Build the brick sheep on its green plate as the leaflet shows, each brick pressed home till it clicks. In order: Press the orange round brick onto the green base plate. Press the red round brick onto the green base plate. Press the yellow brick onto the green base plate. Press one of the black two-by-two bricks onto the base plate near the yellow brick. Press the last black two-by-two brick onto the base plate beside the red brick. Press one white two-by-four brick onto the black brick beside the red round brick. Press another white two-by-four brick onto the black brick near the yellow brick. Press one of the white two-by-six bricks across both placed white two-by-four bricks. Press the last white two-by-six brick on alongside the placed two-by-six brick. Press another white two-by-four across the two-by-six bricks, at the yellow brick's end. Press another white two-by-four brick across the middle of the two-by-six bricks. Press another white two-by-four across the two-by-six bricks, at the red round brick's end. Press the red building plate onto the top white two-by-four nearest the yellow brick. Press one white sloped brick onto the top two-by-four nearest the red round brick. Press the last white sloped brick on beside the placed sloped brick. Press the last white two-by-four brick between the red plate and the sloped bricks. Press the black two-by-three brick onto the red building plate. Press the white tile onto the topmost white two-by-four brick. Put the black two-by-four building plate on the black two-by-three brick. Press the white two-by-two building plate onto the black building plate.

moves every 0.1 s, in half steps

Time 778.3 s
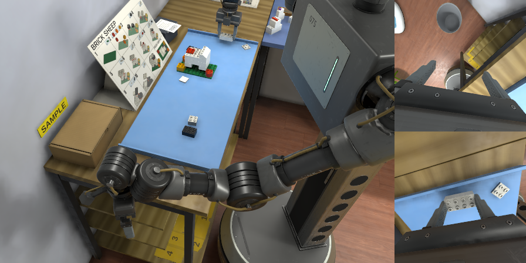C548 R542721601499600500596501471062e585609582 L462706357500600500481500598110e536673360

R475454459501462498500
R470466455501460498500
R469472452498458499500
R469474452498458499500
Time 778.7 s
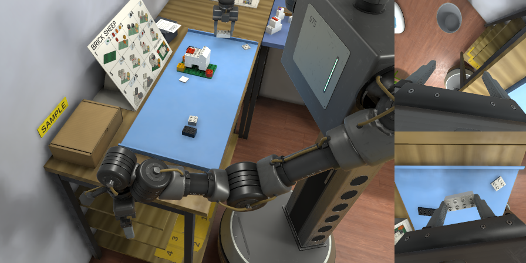C548 R537713592500600500600500498062e585607581 L462706356500600500481500598110e536673360

R469476452500460500500
R469476452500460500500
R468474450500460500500
R467474452500460500500
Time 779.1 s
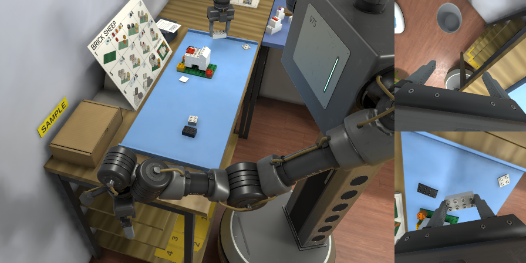C548 R531708583500600500597500526062e582606582 L462706357500600500481500598110e536673360

R467474452500458500500
R469474452498458499500
R469474452498460499500
R469476452500460500500
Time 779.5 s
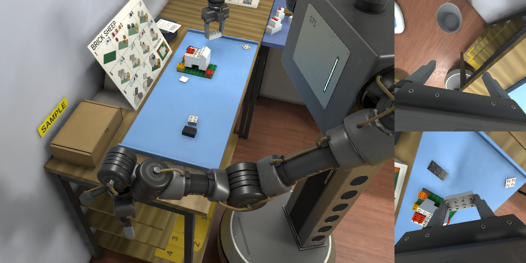C548 R524703573500600500585500552062e578606581 L462706357500600500481500598110e536673360

R469478452500460500500
R468478450500458500500
R468478450500460500500
R466478449500460500500
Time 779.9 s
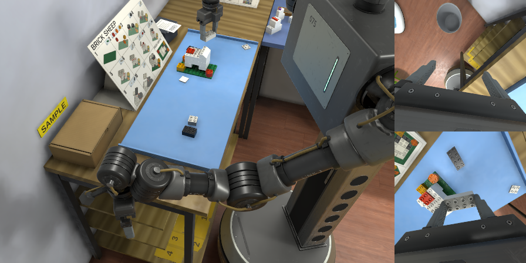C548 R518698564500600500568500573062e571607581 L462706357500600500481500598110e536673360

R466480449498460499500
R466482449498460499500
R466484449500460500500
R469496452500462500500
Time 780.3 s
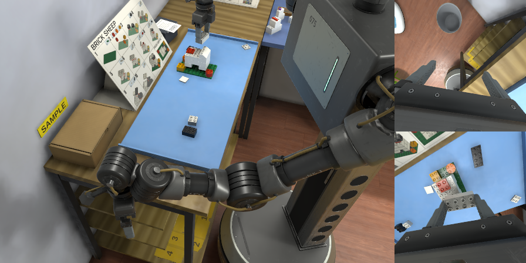C548 R512695554500600500545500589062e563609580 L462706357500600500481500598110e536673360

R472516456500468500500
R481532469500480500500
R490532484500490500500
R497524496
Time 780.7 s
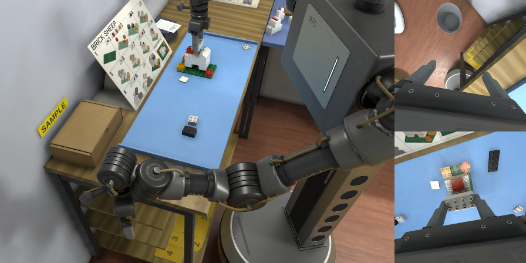C548 R507699548500600500531500595062e555612578 L462707356500600500481500598110e536673360

hold
hold
hold
hold
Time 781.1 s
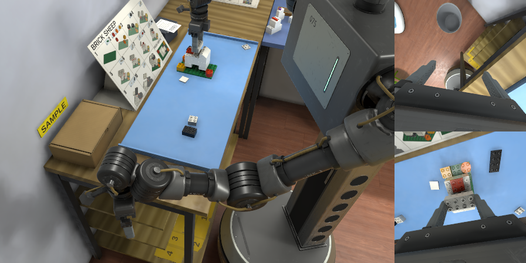C548 R507700548500600500530500595062e555612578 L462706356500600500481500598110e536673360

R502502501
R504506500
R504512500
R503516499
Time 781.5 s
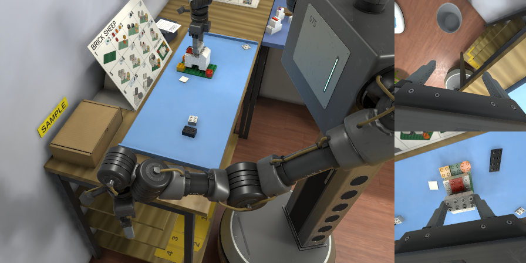C548 R508702548500600500530500595062e555612578 L462706357500600500481500598110e536673360

R501518498
R503518499
R503516499
R503510499
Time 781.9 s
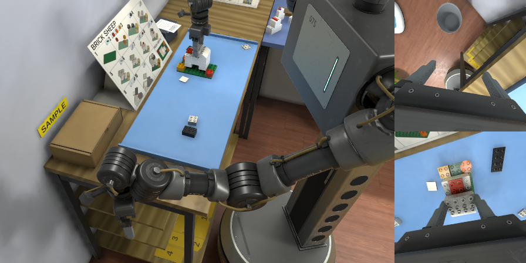C548 R508705548500600500530500595062e555613578 L462706357500600500481500598110e536673360

R501504498
hold
hold
R500508500
R498514499
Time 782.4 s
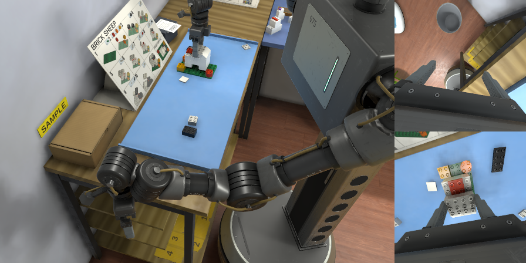C548 R508706548500600500530500595062e555613577 L462706356500600500481500598110e536673360

R498524499
R500530500
R500530500
hold
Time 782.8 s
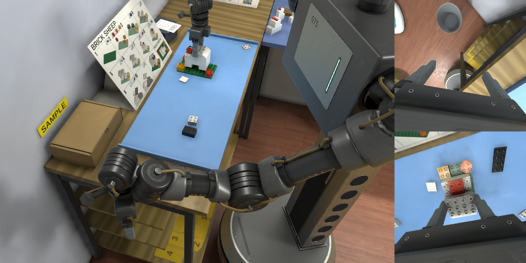C548 R508707548500600500530500595062e554613577 L463706356500600500481500598110e536673360

hold
hold
R500518500
R500508500
R500502500
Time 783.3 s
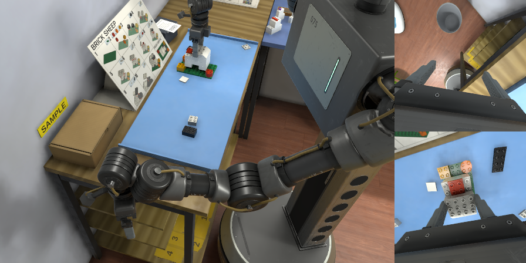C548 R508707548500600500530500595062e554613577 L462707356500600500481500598110e536673360

R500500500500500500512
R500498500
hold
hold
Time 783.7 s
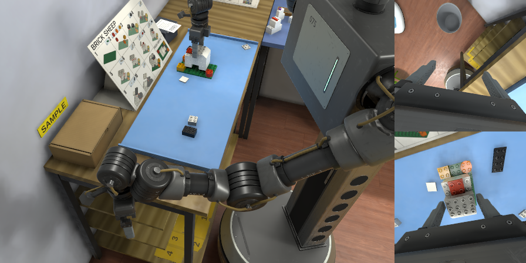C548 R508706548500600500530500595074e554613577 L462706356500600500481500598110e536673360

R500498500
R500486500
R500470496
R499444484
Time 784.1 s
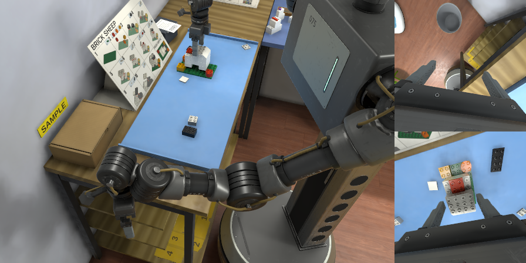C548 R508703547500600500530500595074e555612578 L462706357500600500481500598110e536673360

R497428470
R497438441
R495464416498500499471e447496482 Le502500501
R491490396e421498472
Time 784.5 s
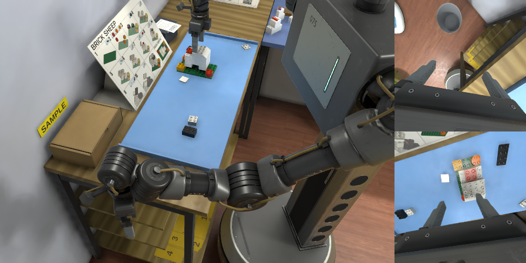C548 R507692535500600500530500595064e551612576 L462706357500600500481500598110e536673360

R489504387500502500500e404492460
R493518384e393490445 Le501498498
R494524385e389482435 Le501502498
R494528387e388478423 Le501506498
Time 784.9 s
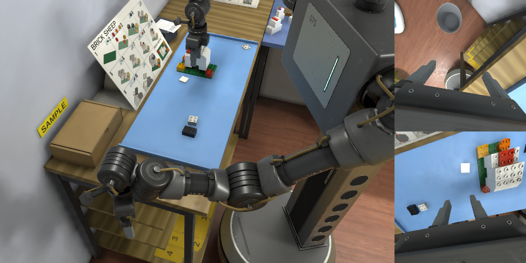C548 R505696512500600500531500595045e530609566 L462706357500600500481500598110e536673360

R494530387e389488411
R494530387498502499500e396498402
R500500500500500500500 L500500500500500500500
hold
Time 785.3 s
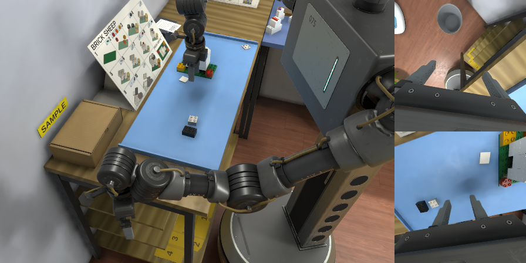C548 R504699501500600501532499595045e514607553 L461707356500600499481500598110e537673359

hold
hold
hold
R495500491
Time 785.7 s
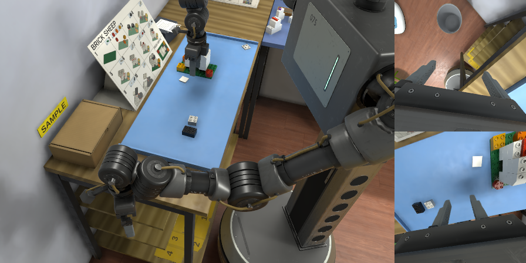C548 R505698504500600500531500595045e519607558 L462706357499600499481501598110e537673359

R499502484 L497502496499500506500
R500508471 L497498501498500514500
R499518442 L497498501496500518500
R494526413501502498500 L496498498496500518500
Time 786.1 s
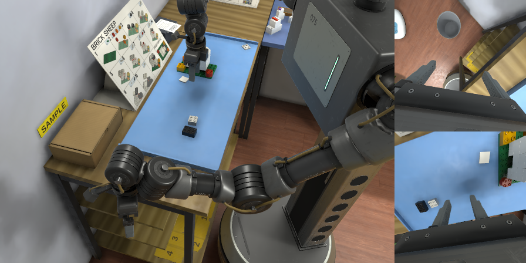C548 R504701496500600500531500595045e513608552 L462706357490600497481501598110e539676359

R492530390 L495502496497500516500
R490532385 L495502496497500516500
R493534384 L496500498496500518500
R494534387497502501500 L497498501497500516500
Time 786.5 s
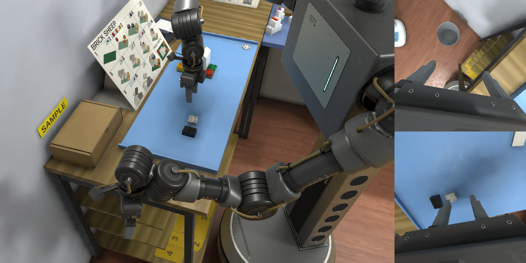C548 R502707473501600501532499595045e498613531 L461706356479598495481501598110e544680358

R492532386e453528383 L497498501499500511500
R492534390e463526386 L498498499500500504500
R493546411500502500500
R495554436
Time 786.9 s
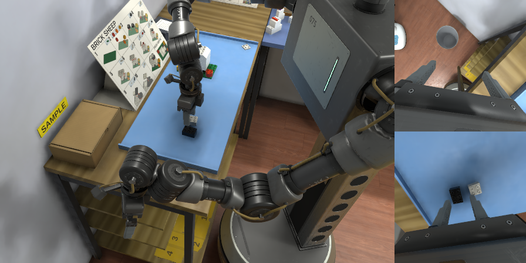C548 R501715454501600501534499594045e490619509 L460706356476597495481500598110e545682358

R497550468
R501536489 L501500503
hold
R501506503
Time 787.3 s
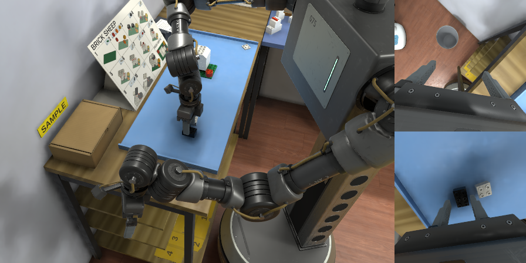C548 R501721451501600500534500594045e490626504 L460706356476597495481500598110e545682358

hold
R500500500
hold
R500506500
R504518502500498500500
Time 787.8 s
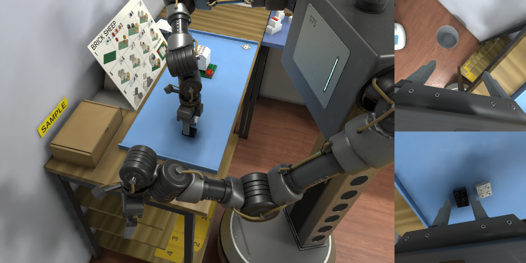C548 R501722451500600500534500594045e490626504 L460706356476597495481500598110e545682358

R504526502
R502526501
R500520500
R502512501
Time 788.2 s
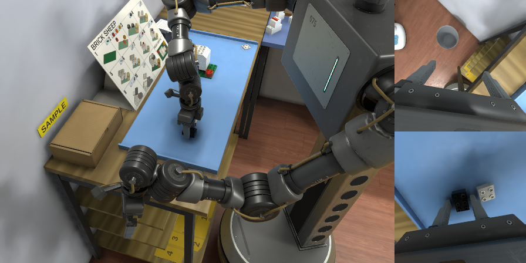C548 R501727451501600500533500594045e491629504 L460706356476597495481500598110e545682358

R500504500
hold
R500500500499500502460
R500500500500500500460
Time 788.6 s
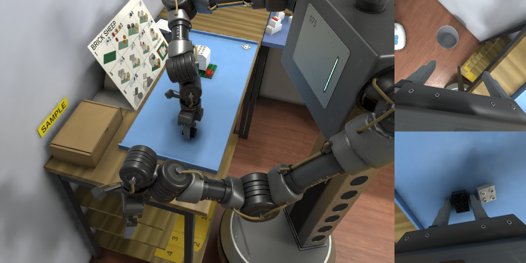C548 R501727451500600500533500594045e491630504 L460706356476597495481500598110e545682358

R500500500500500500460
R500500500500500500462
hold
hold
R500496500
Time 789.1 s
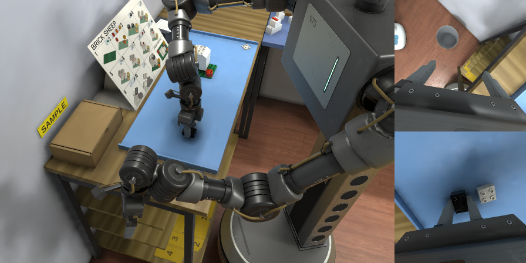C548 R501727451500600500533500594030e491630504 L460706356476597495481500598110e545682358

R500486500
R500470504
R500452524
R499440548
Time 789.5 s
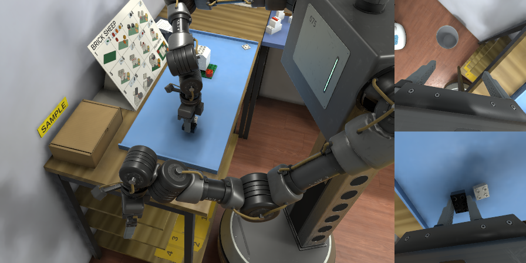C548 R501722453500600500533500594030e491626506 L460706356476597495481500598110e545682358

R498446579
R496458602e527454603
R496468613500498500500
R496470613
